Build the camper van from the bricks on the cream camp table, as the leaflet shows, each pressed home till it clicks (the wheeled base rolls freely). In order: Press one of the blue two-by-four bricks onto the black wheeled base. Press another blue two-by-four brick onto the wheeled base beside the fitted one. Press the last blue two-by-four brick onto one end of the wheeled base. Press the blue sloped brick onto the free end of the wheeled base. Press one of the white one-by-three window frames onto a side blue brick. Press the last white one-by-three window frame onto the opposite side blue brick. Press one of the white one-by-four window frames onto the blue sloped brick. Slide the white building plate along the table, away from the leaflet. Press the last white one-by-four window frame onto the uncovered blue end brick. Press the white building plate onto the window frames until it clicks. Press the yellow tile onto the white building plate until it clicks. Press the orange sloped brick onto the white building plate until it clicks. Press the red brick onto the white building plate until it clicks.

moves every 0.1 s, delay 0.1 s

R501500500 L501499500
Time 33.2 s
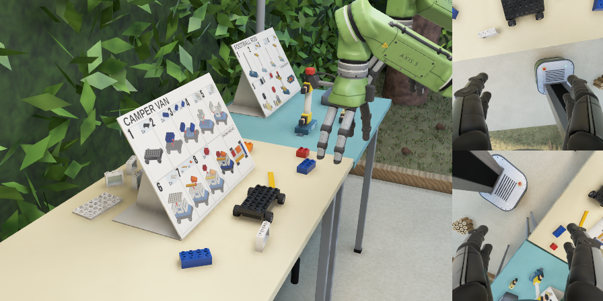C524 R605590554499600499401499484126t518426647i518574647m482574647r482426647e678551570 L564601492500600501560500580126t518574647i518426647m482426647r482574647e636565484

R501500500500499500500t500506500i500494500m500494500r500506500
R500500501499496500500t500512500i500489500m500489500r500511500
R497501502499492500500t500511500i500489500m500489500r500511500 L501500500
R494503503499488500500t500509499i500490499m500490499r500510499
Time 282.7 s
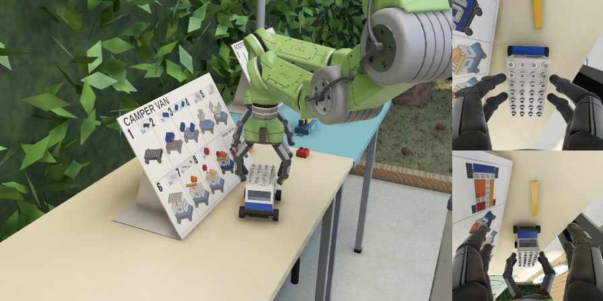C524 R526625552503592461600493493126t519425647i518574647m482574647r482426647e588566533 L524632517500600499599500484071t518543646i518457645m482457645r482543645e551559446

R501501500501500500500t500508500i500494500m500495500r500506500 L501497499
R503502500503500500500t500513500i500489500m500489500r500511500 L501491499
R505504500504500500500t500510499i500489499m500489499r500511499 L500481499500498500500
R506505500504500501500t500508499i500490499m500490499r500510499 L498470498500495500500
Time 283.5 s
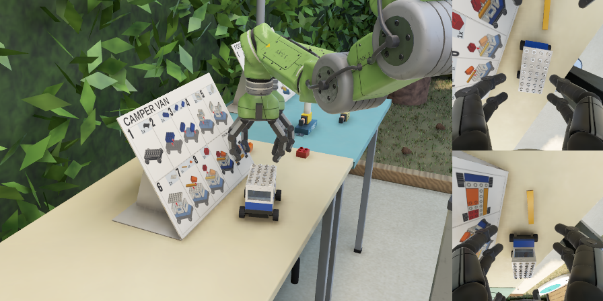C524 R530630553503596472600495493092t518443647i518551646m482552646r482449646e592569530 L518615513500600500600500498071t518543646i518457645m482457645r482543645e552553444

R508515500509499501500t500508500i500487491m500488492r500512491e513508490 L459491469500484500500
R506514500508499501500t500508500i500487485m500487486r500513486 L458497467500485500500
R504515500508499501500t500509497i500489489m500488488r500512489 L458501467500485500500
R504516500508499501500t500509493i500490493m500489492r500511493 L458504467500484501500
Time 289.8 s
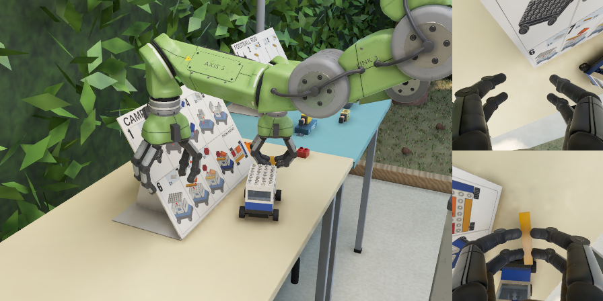C524 R534641554499600500600501494011t518485630i518512629m482513630r482487630e604572521 L472615479499600502584499554071t518543646i518457645m482457645r482543645e541554443

R499456473500504499500
R498468459500505499500
R497481450499505499500
R497492445499505499500m500495497
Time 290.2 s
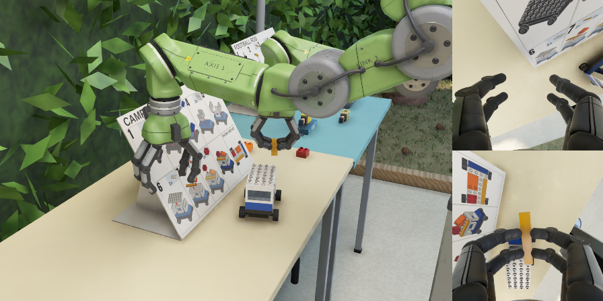C524 R533625540499600501599501488011t518485630i518512629m482513630r482487630e607569519 L472615479499600502584500554071t518543646i518457645m482457645r482543645e541554443

R497500444499505500500
R497505449499504500500
R497507457499503500500i500499500
R498509472499502500500
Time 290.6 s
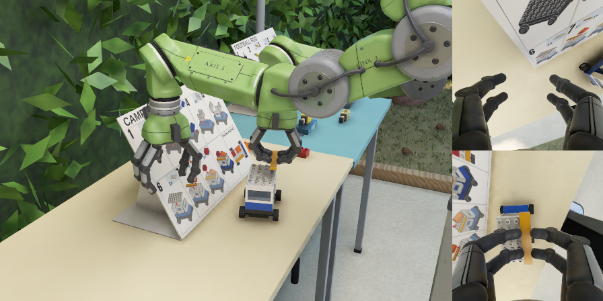C524 R531625518500600502598500481011t518485630i518511629m482513630r482486630e608570518 L472615479499600502584500554071t518543646i518457645m482457645r482543645e541554443

R499510486m500496498
R500507495i500497498
R501503499499501500500
hold
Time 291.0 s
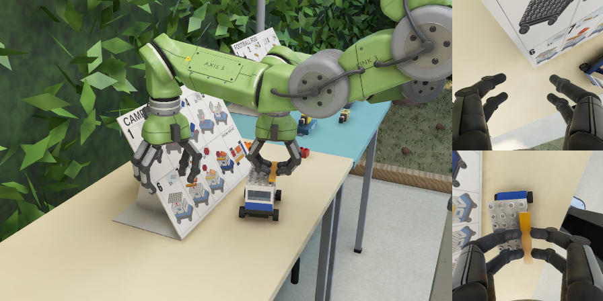C524 R530628513500600501598500480011t518485630i518511630m482513630r482486630e607571517 L472615479499600502584499554071t518543646i518457645m482457645r482543645e541554443

hold
R499500501499499501500
R498502502499499502500
R498504501
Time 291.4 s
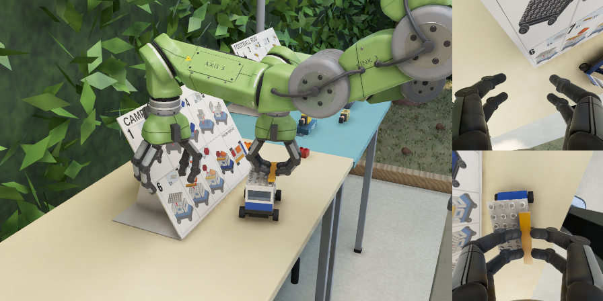C524 R530628513499600500598501480011t518485630i518511629m482513630r482486630e607571517 L472615479499600502584499554071t518543646i518457645m482457645r482543645e541554443

R500505500
R501505500
R501504500
R501502500i500498499r500506497
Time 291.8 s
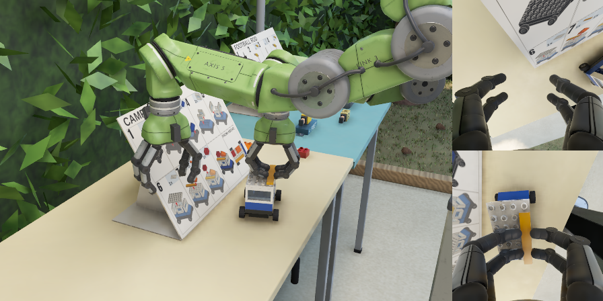C524 R529631513499600499598501480011t518485630i518511629m482513630r482486630e607572517 L472615479499600502584499554071t518543646i518457645m482457645r482543645e541554443

hold
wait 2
R501502500m500497499r500504498
Ri500499500m500499500r500502500
Rt500499500i500501500m500501500r500499500
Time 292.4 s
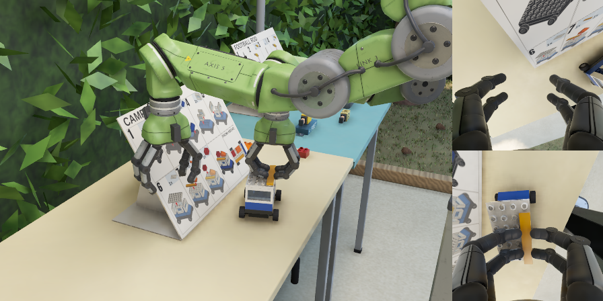C524 R529631513498600499598502480011t518485629i518512629m482513630r482486630e607572517 L472615479499600502584499554071t518543646i518457645m482457645r482543645e541554443

Rt500498500r500498500
Rt500497500i500502500m500502500r500497500
Rt500497500i500503500m500503500r500497500
Ri500503500m500504500r500497500
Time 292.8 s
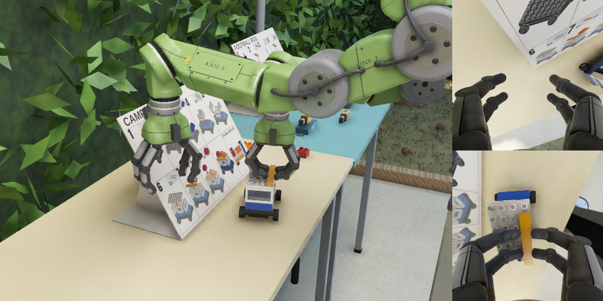C524 R529631513498600500598501480014t518483629i518513629m482514630r482485630e607572517 L472615479499600502584499554071t518543646i518457645m482457645r482543645e541554443

Ri500503500
hold
Ri500502500
Rt500500501i500502501m500501501r500499500
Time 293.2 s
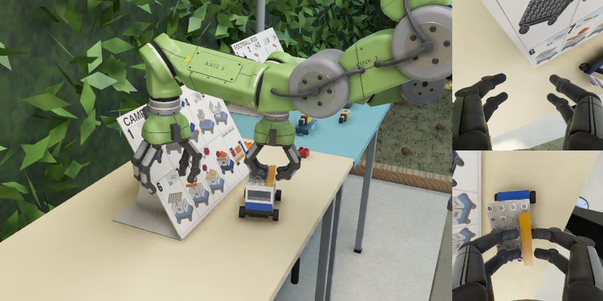C524 R529631513498600500598501480019t518481629i518516629m482518630r482482630e607572517 L472615479499600502584499554071t518543646i518457645m482457645r482543645e541554443

Ri500502501
Ri500502501
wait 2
R501496500500499503500
R502492500501500506500
R506494499502500511500
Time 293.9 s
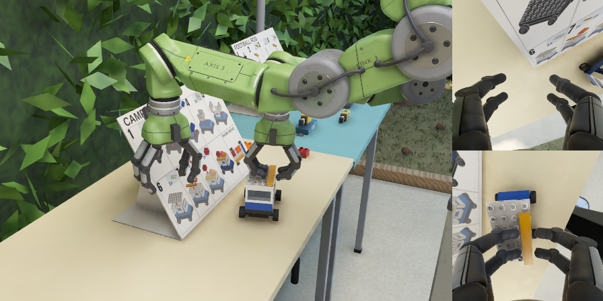C524 R529631513497600500598503481022t518481630i518519630m482518631r482481630e608572518 L472615479499600502584499554071t518543646i518457645m482457645r482543645e541554443

R509497498503500515500
R510499498503500516500
R508501498502500515500
R505504499501500510500
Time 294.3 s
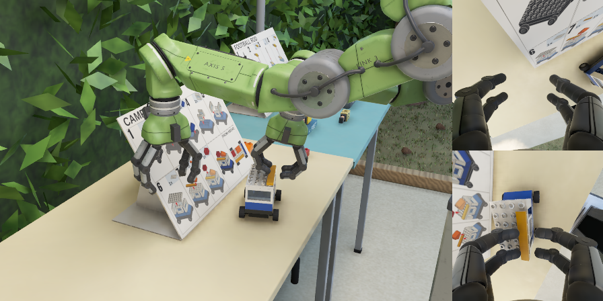C524 R531629513478597504596522481022t518481630i518519630m482518631r482481630e622573519 L472615479499600502584499554071t518543646i518457645m482457645r482543645e541554443

R502506500
R500507500
R501508500
R503509500500500499500
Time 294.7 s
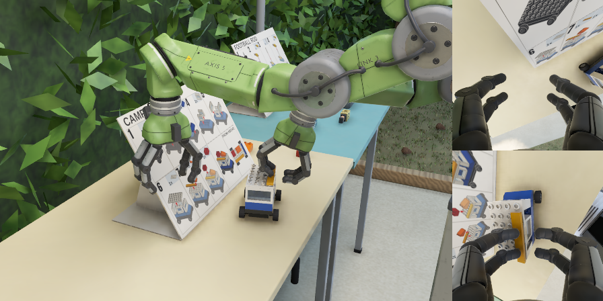C524 R532631513469595505593531481021t518481630i518519630m482518631r482481630e627573520 L472615479499600502584500554071t518543646i518457645m482457645r482543645e541554443

R504511500500500498500t500499502
R504512500499500497500r500499502
R505513501499500496500t500498503r500499503
R505514501t500498504r500499504
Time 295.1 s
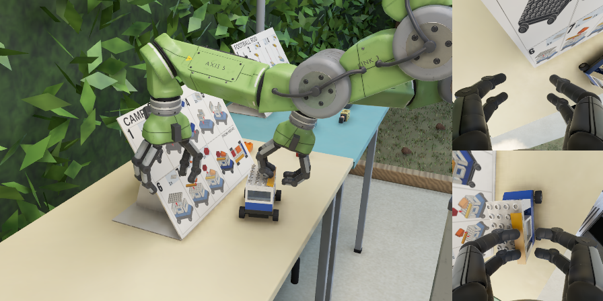C524 R532632512469595505593531481021t518482628i518519630m482518631r482481628e627573520 L472615479499600502584500554071t518543646i518457645m482457645r482543645e541554443

R505513501t500499503i500498499m500498499r500500502
R504509501500500498500t500502501i500495498m500495497r500504500
R503505500500500499500
R503502500m500497499
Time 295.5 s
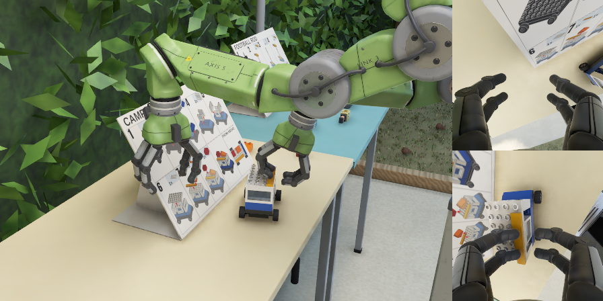C524 R532632513470595505593531481020t518482628i518517629m482517629r482481628e627573520 L472615479499600502584500554071t518543646i518457645m482457645r482543645e541554443

R502499500500500500500
R502495500t500501502i500500501m500501501r500501501
R501492499i500502501m500502501r500500501
Rt500498502i500505502m500505502r500497502
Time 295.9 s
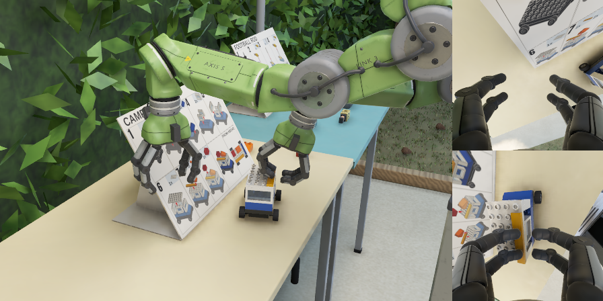C524 R532631513469595505593531482015t518483629i518514629m482514628r482484628e628573520 L472615479499600502584499554071t518543646i518457645m482457645r482543645e541554443

R501498500
hold
hold
R501495499
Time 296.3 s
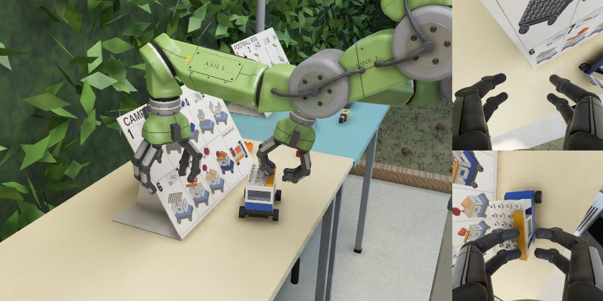C524 R532630513470595505593531482021t518482631i518519630m482518630r482482630e627573520 L472615479499600502584499554071t518543646i518457645m482457645r482543645e541554443

R501489500
R500480501501500497500
R499473503503499494500
R498470511504499491500
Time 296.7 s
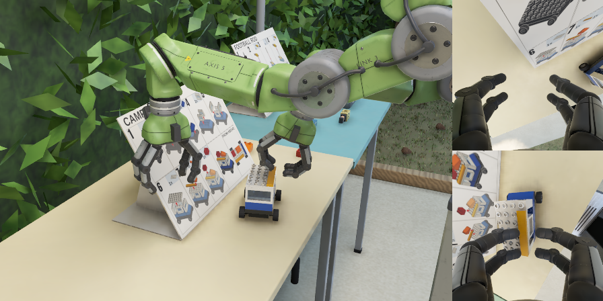C524 R532625513471596505594530482022t518481631i518519630m482519630r482482630e626572520 L472615479499600502584500554071t518543646i518457645m482457645r482543645e541554443

R497471521504498489500
R495479531505498487500
R493489538506498487500
R494495538505498488500
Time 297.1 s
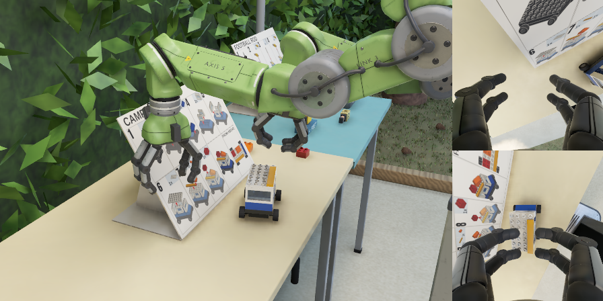C524 R531614522485598511598516486022t518481631i518519630m482519630r482481630e615569518 L472615479499600502584499554071t518543646i518457645m482457645r482543645e541554443

R496498533504499490500
R497499523503499493500
R499499513503499495500
R500499506
